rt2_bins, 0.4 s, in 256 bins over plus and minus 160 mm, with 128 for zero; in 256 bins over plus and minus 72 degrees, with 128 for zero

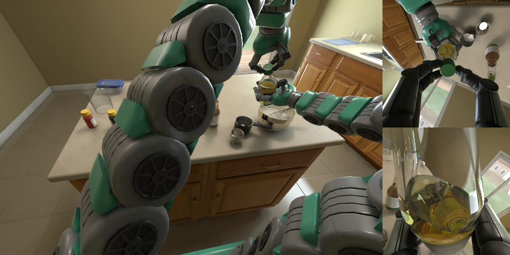R 597 -404 256, 92 37 -11, 36 -74 56, 6, tips 0 -17 141, 12 5 142, -12 7 142. L 511 -359 375, 37 -44 -82, 11 90 -43, 21, tips 0 24 145, 12 -15 146, -12 -13 146. Camera 32 -15 584, 73 -13 -67, -17 -98 0

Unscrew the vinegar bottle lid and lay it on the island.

0 128 128 128 128 128 128 255 128 128 128 128 128 128 128 128 128 130 130 128 110 170 191 242 128 128 128 128 128 128 128 128 128
